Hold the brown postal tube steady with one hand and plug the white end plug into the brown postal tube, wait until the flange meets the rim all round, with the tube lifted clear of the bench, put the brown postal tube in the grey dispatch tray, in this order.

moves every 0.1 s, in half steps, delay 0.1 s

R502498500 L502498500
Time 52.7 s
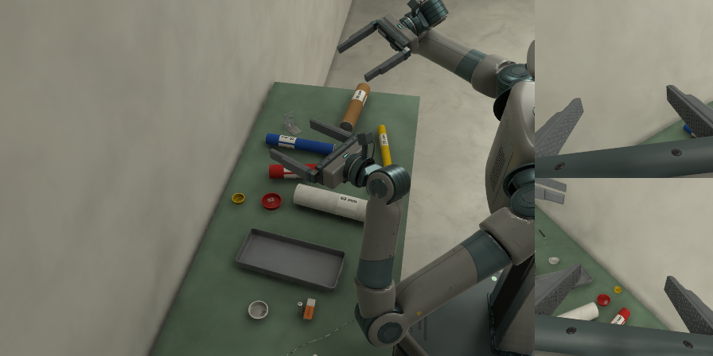C546 R541696547414532461455488589128e609729636 L497691467429510570570500571128e545762386

B495500505
B483499519
R507496496 L507496496 B468498536
B455497549
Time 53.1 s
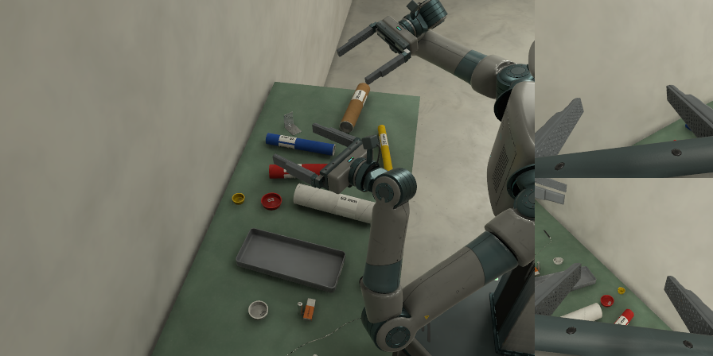C546 R543697540416533456450488586128e607729632 L503692458425511566566500575128e557762379

B447496557
B446496559
B451496554
B462497542
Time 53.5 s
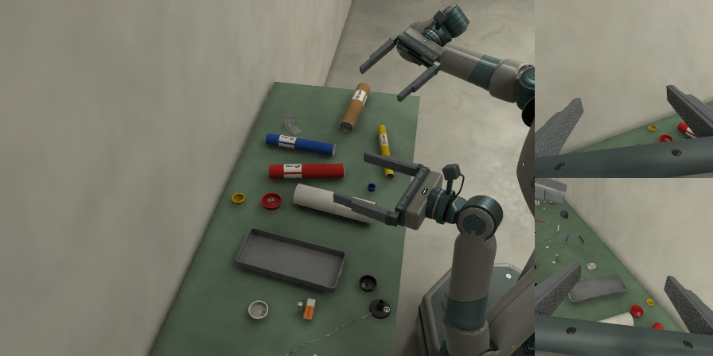C546 R560695515424532443437487576128e605729617 L535691427415510552553500585128e597762359

B477498526
hold
hold
hold
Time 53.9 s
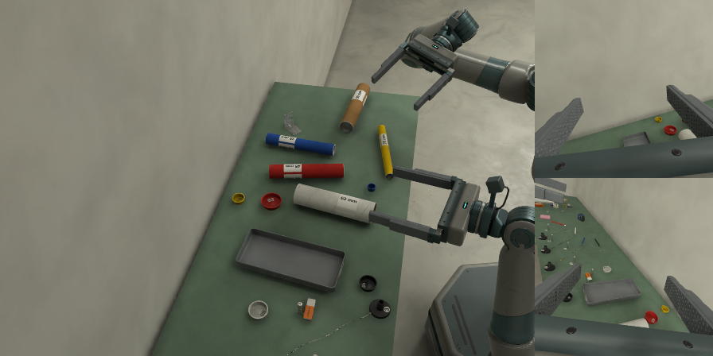C546 R563696510427532440433488574128e605730613 L541692421413510548549500587128e609762356

hold
hold
hold
hold
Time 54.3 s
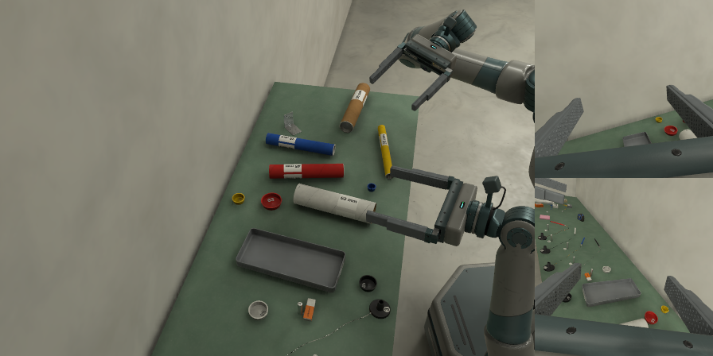C546 R563695509427532439433488573128e605729613 L542691421413510548549500587128e608762355

hold
hold
hold
hold
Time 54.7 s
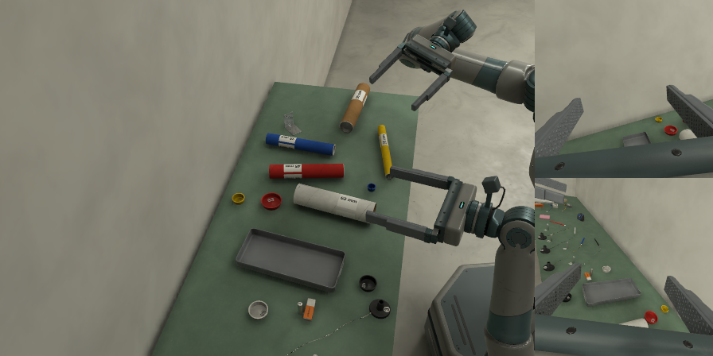C546 R563696509427532439433488573128e605729613 L541692421413510548549500587128e608762355

R502516520502498500497 L489516498500500498497
R499536543503494497492 L471538496497500495491
R495560575505492495500 L448566497494500491500
R494576595505488493494 L436584495494500489486
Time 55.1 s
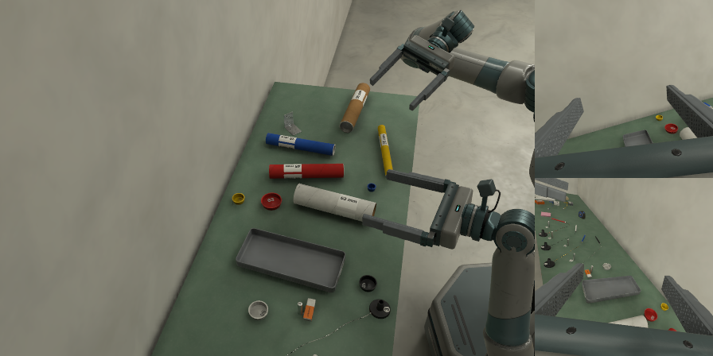C546 R563700515429534438431487572120e612734619 L538696420413513548549500587128e610764356

R495586610507488492500 L427596495493498487500
R495590611507486492495 L425600492493498485480
R495590611507488492500 L425600492493498485500
R495590610507488492495e668472570 L424600490493498485495
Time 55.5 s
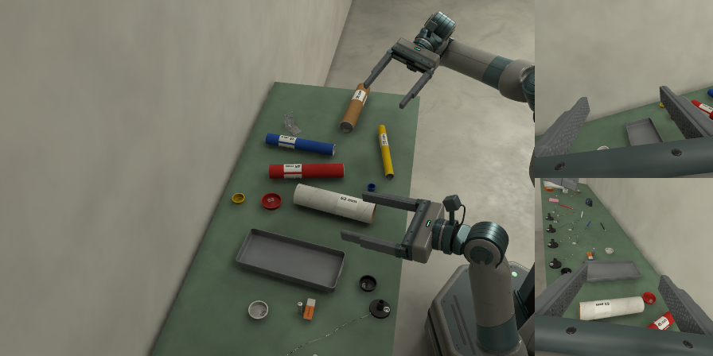C546 R561715532435539434426488566109e637741634 L525712420415521547548500587108e612771357

R495590610509488492500e669424566 L424602490491498488500
R495592611509486492495e663382555 L424602490491498488494
R494592614509486492500 L424602490491498488500
R492592616509488492495 L424602490493498485495
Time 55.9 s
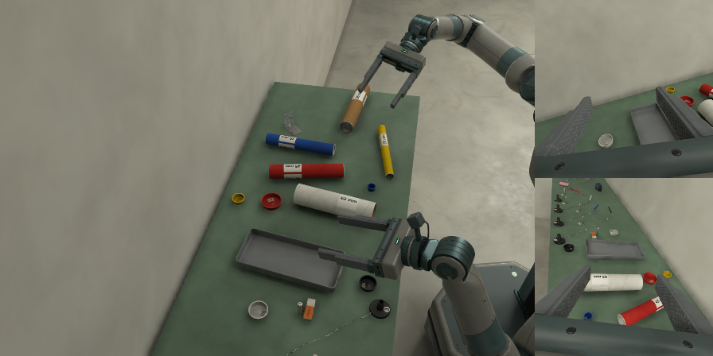C546 R560730549443545431420490559099e663726644 L513728418416529546548500588097e613775360

R490590617509488494500 L422604490493498485500
R492590616509488494494 L422604490493498485494
R494590616509488494500 L422604490491498486500
R496592617509488492495 L422602490491498486495e480506533
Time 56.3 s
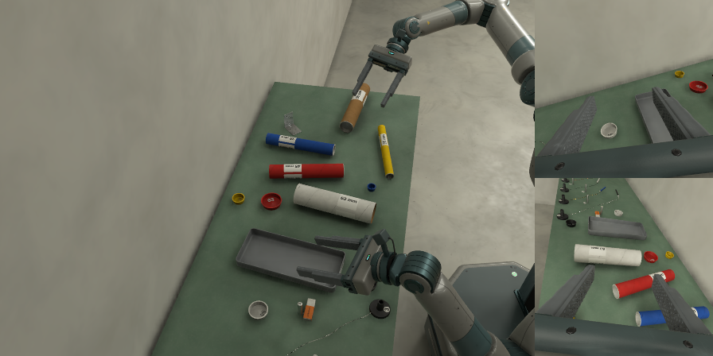C546 R558744568450550430416490553088e672712644 L500745417419538544548500588086e612777363

R498592617509486492500 L424600490491498486500e477502536
R498592615509486492495 L424600490493498487494
R497594613509486492500 L424602490493500487500
R497594611509486492495 L424602490493498487495
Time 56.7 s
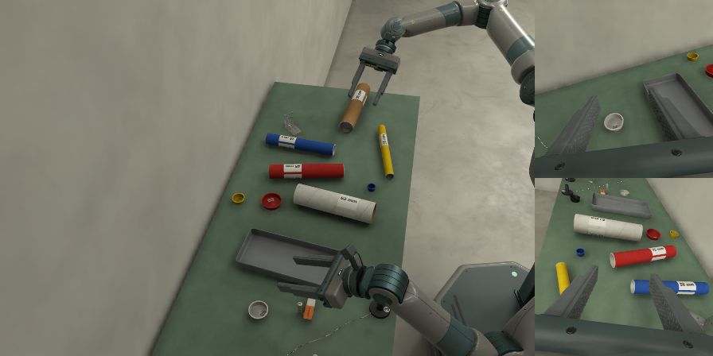C546 R556759587457555428412492547078e670716645 L488761416422546542547500588075e609777368

R497594611509486492500 L424600488491498486500
R497594611509486492497 L424598490491498486497
R497584599509488492500 L434586489491498488500
R499568580507490492500 L447572493494498491500
